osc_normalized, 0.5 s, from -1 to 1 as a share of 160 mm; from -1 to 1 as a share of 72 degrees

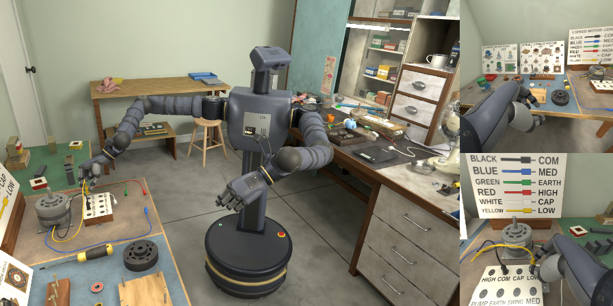R 575 -582 80, 57 11 -81, 27 -96 6, 0, tips 15 36 124, 16 58 126, 7 45 63, -10 43 56, -22 42 51. L 725 -24 217, -14 -56 -82, -86 48 -18, 8, tips 15 -30 125, 15 -62 125, 6 -44 74, -10 -40 66, -21 -39 60. Base. Camera 1433 116 722, -89 -16 -43, -20 98 4

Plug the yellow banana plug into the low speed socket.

[0.004, -0.003, -0.080, -0.013, -0.010, 0.000, 1.00, 0.000, 0.000, 0.000, 0.000, 0.000, 0.000, 0.000, 0.000, 0.000, 0.000, 0.000, 0.000, 0.000, 0.000, 0.000, 0.000, 0.000, 0.000, 0.000, 0.000, 0.000, 0.83, 0.000, 0.000, 0.000, 0.000, 0.000, 0.000, 0.000, 0.000, 0.000, 0.000, 0.000, 0.000, 0.000, 0.000, 0.000, 0.000, 0.000, 0.000]
